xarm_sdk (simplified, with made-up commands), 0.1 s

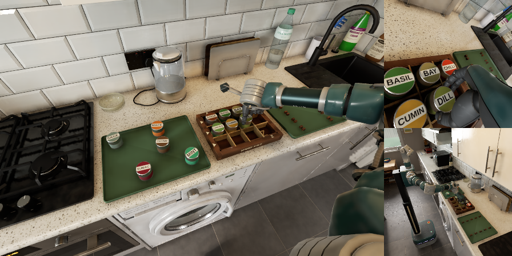R 537 -425 978, -1 0 -100, 61 -79 -1, 45, tips 15 16 124, 24 76 125, 7 75 125, -10 43 56, -22 41 51. Base. Head -20 49. Camera 127 -33 1506, 62 -22 -75, -34 -94 0
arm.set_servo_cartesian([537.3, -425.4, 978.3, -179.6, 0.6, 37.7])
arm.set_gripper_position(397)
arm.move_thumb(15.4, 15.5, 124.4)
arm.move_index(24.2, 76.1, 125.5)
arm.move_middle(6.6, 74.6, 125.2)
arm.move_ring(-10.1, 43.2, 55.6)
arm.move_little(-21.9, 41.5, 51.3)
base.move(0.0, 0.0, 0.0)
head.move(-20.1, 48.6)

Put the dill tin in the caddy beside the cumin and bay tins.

arm.set_servo_cartesian([538.0, -425.2, 967.7, -179.7, 0.5, 37.7])
arm.set_gripper_position(269)
arm.move_thumb(16.4, 31.5, 121.9)
arm.move_index(23.2, 68.1, 124.3)
arm.move_middle(6.0, 66.3, 122.8)
arm.move_ring(-10.2, 43.5, 55.4)
arm.move_little(-21.3, 40.8, 52.0)
